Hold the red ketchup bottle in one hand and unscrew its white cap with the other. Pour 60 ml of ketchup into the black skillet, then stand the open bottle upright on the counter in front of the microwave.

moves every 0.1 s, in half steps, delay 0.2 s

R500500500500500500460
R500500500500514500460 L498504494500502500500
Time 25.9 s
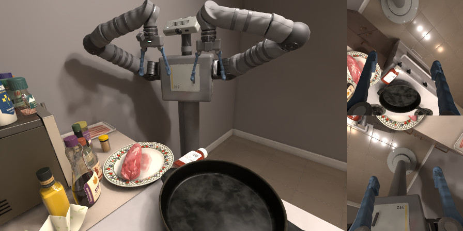C522 R476530456500600500402500521124e400490481 L537537445500600500598500480124e615497428

R500500500500536500460 L495512486498504501495
R500500500500570500500 L488526469497508502500
R500500500500604500460 L480540452495514504491
R500500500500626500476 L472556431492520503500
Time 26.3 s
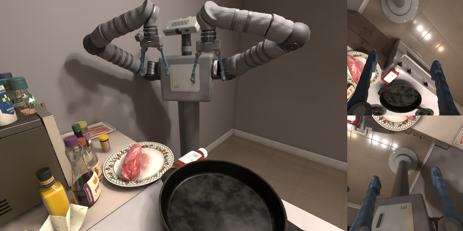C522 R476530456500600500405500531106e400491481 L536538444500600500598500479119e615497428

R500500500500638500500 L466570416489524505495
R500500500500644500500e503518483 L461580405487528507500
R500500500500646500500 L460584401487528507495
R500500500500646500500 L459584399486530508500
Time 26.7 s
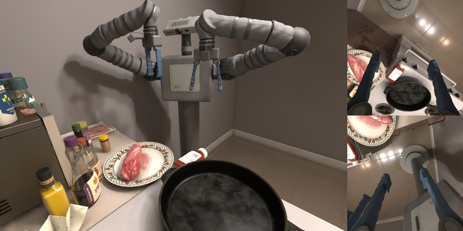C522 R476530456500600500439500579068e400492480 L532546435498600497595501470109e614501426

R500500500500646500500 L459584399486530508495
R500500500500646500500 L459584399486530508500
R500500500500646500500e505526479 L459586399486530508495
R500500500500646500500e503524480 L458586397486530508500
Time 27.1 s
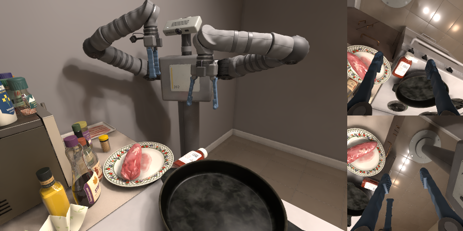C522 R476530456500600500526500597068e401495477 L525561417492599490588502453099e613509422

R500502500500646500500e502514489 L459586399486530508496
R500500500500646500500e503508493 L461580402487528507500
R500500500500646500500e500500500 L466572411487524507500
R500500500500630500500 L471558429489520505500
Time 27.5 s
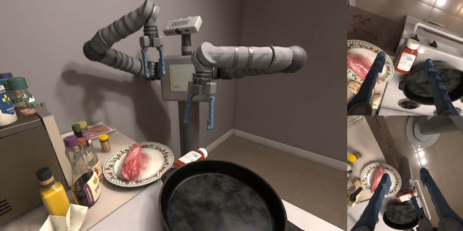C522 R476530456500600500588500547068e401498475 L518575400487598486579502438090e610517419

R500500500500608500500 L478542449491514504500
R500500500500576500500 L487526468494510502500
hold
L497506492498502501500
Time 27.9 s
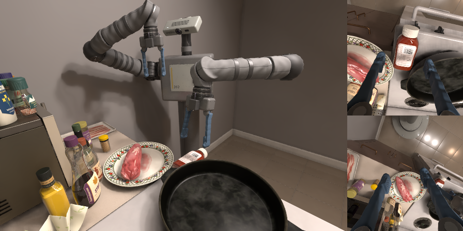C522 R476530456500600500598500478068e401498474 L514584389483597483572500430090e607523417

hold
hold
hold
R500500500500524500500e497490510 L499510498
R500500500500550500500e497490510 L495522496
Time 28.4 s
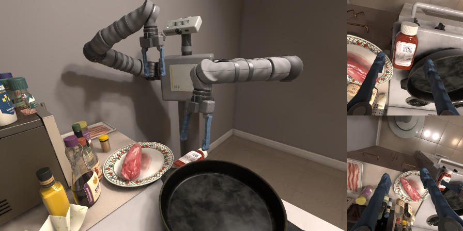C522 R476530456500600500594500466068e401499474 L513585388482597482570500429090e607525417

R500500500500586500500e498498504 L493546493
R500500500500614500500e498498501 L487562489
R500500500500632500500e500504497 L486572488
R500500500500642500500e500500500 L486572488
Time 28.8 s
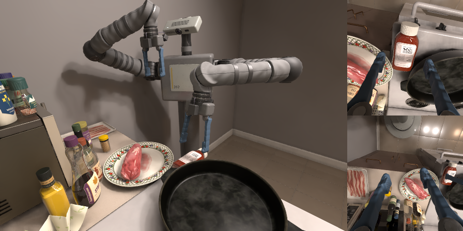C522 R476530456500600500584500446068e401498475 L513588387482597482571500429090e606526416

R500500500500644500500e499502498 L487562489
R500500500500642500500e498500501 L490552490
R500500500500624500500e498496504 L493538493
R500500500500598500500e500498503 L495524496
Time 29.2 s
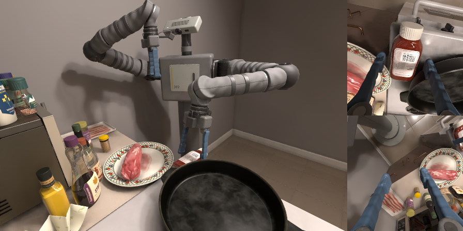C522 R476530456500600500533500406068e401498474 L511598385482597482571500429090e604532415

R500500500500562500500e498500501 L499514498
L499506498
hold
L500500500500500500465
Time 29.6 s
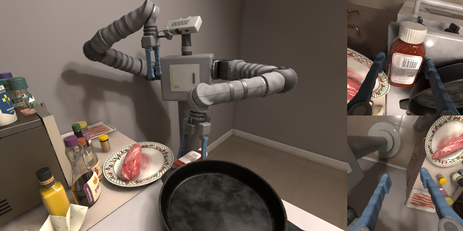C522 R475530456500600500464500407068e401498475 L509605384482597482571500429090e602535415

hold
hold
hold
hold
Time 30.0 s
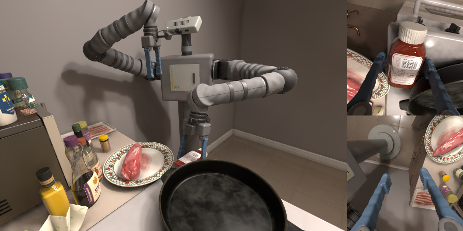C522 R476530456500600500460500409068e401498475 L509605384482597482571500429090e602535415

hold
hold
hold
hold
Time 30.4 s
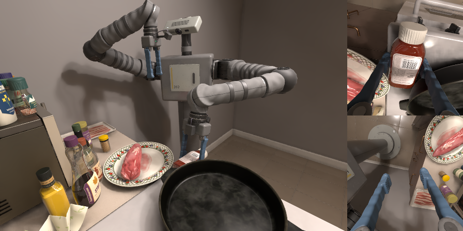C522 R476530456500600500460500408068e401498475 L509605384482597482571500429065e602535415

L502496503
L505490511
L510476520
L512460531
L510440535
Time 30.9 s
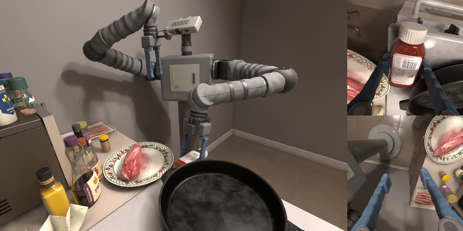C522 R476530456500600500460500408068e401498475 L510605385482597482571500429064e603535415

L509422533
L504406526
L500404524
L498418518
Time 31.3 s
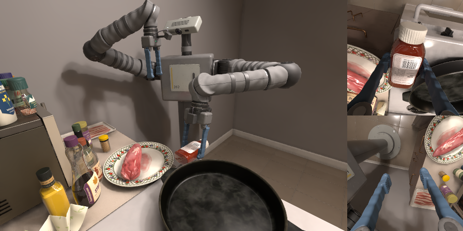C522 R476530456500600500460500408068e401498475 L512595390482597482571500429064e606531416

L499440513
L500464507
L500482503
hold
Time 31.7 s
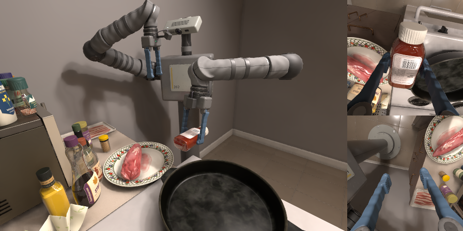C522 R476530456500600500460500408068e401498475 L512583393482597482571500429064e606523417

hold
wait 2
L496500505
L493502510502500499500
L485506521503500498500
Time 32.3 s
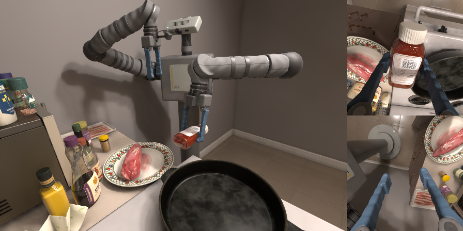C522 R476530456500600500460500408068e401498475 L512581393482597482571500429064e606522417

L481508528505500494500e471484494
L477510539507498493500e461472494
L471510548510498490500e451462494
L465508555512494489500e441458493
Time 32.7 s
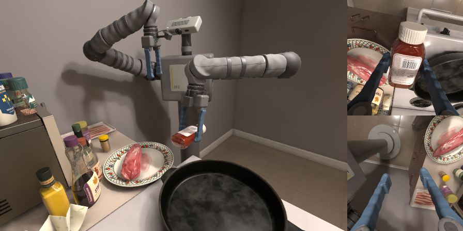C522 R476530456500600500460500408068e401498475 L509583397484597484571500429064e604521416

L462506560513492488500e432454495
L459502567515488487500e423448496
L457498570518484484500e415444502
L454492576522476482500e406440506
